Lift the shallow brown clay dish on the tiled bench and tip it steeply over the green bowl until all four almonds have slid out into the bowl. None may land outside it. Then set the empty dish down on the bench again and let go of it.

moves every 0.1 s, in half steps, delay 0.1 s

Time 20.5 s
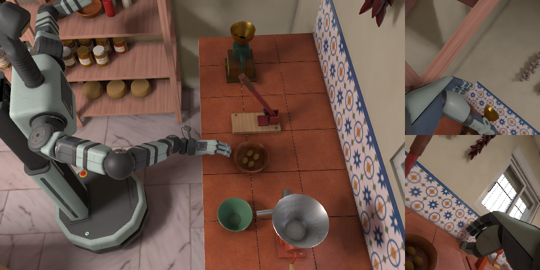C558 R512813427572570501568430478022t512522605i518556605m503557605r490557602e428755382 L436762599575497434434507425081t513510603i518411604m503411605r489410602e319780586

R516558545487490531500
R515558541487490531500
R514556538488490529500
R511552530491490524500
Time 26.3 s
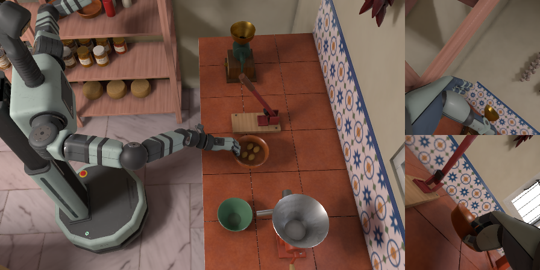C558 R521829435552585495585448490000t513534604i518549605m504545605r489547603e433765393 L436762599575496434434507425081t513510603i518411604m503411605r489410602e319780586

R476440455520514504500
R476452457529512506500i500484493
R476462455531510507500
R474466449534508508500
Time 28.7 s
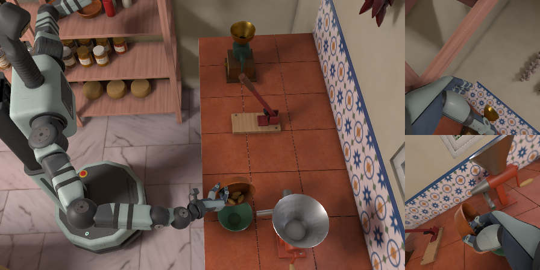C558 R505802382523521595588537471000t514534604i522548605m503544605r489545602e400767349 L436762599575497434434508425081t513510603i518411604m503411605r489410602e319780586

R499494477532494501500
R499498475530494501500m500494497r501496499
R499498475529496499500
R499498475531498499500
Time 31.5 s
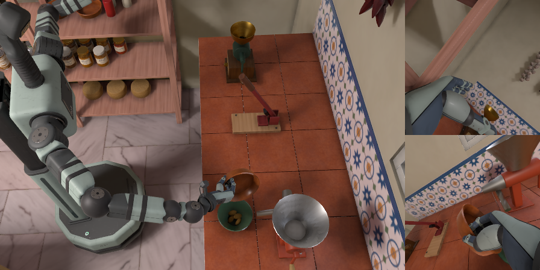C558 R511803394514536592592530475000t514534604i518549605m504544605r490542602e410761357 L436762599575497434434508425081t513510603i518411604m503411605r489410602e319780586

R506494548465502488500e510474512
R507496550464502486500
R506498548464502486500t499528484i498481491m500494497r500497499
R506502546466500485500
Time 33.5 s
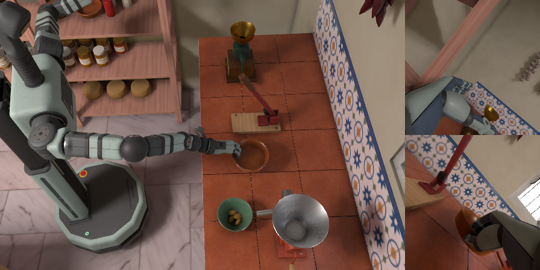C558 R523840439550587504587451493000t514535604i517550605m504545606r489543603e435766404 L436762599575496434434507425081t513510603i518411604m503411605r489410602e319780586

R497544490499500504500
R495524489t497526485m500492495
R496510495
R497502497
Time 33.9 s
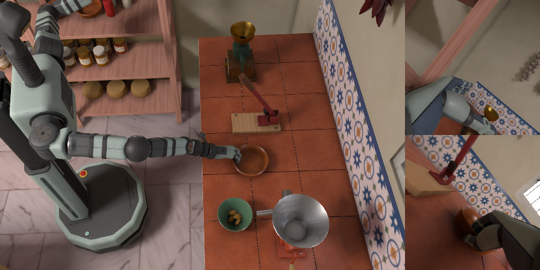C558 R523847438548588504588452493000t513535603i517550605m503545606r489543603e435770405 L436762599575497434434508425081t513510603i518411604m503411605r489410602e319780586

hold
hold
hold
Rt498519491i499484493m501493497r501497498
Rt499507497i500494498m501498499r500499499
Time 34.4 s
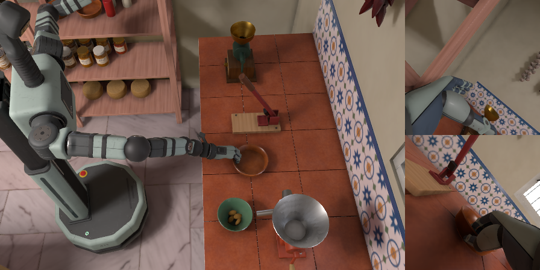C558 R523847438548588504588452493000t513536603i517550605m502545606r489543603e435771405 L436762599575496434434507425081t513510603i518411604m503411605r489410602e319780586

R498500499t500499500i501500500m500501500r500501500
R498498499i501501500
Rt500499500r500501500
R499494496t500499500i500500499m500501500r500501500
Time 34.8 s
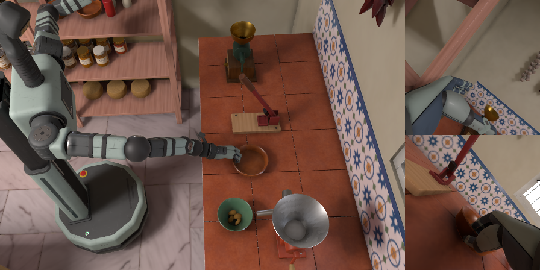C558 R523847438548588504588452493003t513534603i517553605m502547606r489545603e435771405 L436762599575496434434507425081t513510603i518411604m503411605r489410602e319780586

R495482497t499496500i500502499m500503499r500503500
R491468499500500500500t499491500i501507500m500508499r500507500
R482444497t499487500i501511500m500511499r500514500e498460473
R477424499t500487501i501511501m501512500r500510499e491444465
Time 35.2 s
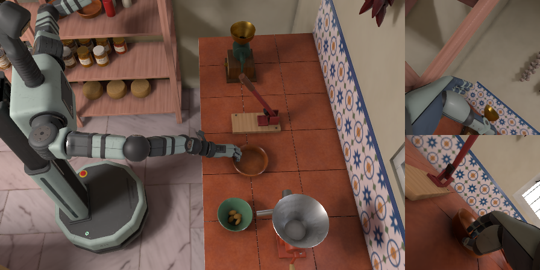C558 R521840438548588504588453493018t513526604i517559605m502554605r489552603e434765402 L436762599575496434434507425081t513510603i518411604m503411605r489410602e319780586

R472422498t500489501i500509500m501510500r500511499e490444467
R473432500i500504500r500508500
R479450498i500501500
R485470498i500499500
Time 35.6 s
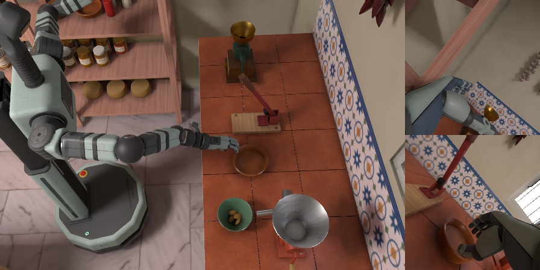C558 R516826438548588504588452493037t512515605i518567605m503564605r489564602e432754395 L436762599575496434434508425081t513510603i518411604m503411605r489410602e319780586

R493488498i500498500
Ri500497500
hold
hold
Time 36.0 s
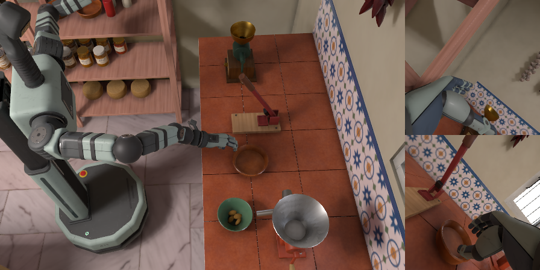C558 R515824438548588504588453493037t512515605i518564605m503564605r489565602e432753395 L436762599575496434434507425081t513510603i518411604m503411605r489410602e319780586

hold
hold
R498500499
hold
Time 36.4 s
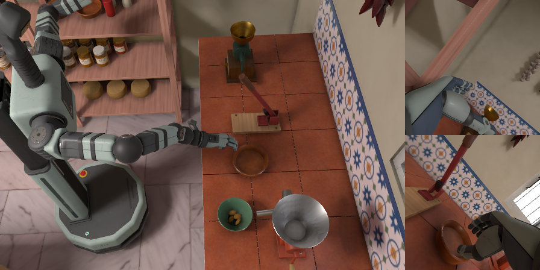C558 R515824438548588504588453493036t512515605i518564605m503564605r489565602e432753395 L436762599575496434434508425081t513510603i518411604m503411605r489410602e319780586

hold
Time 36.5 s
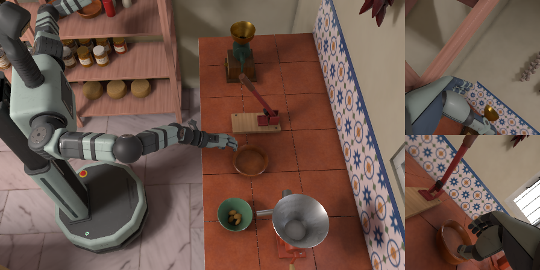C558 R515824438548588504588453493036t512515605i518564605m503564605r489565602e432753395 L436762599575496434434507425081t513510603i518411604m503411605r489410602e319780586

R497500497
hold
hold
hold
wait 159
done
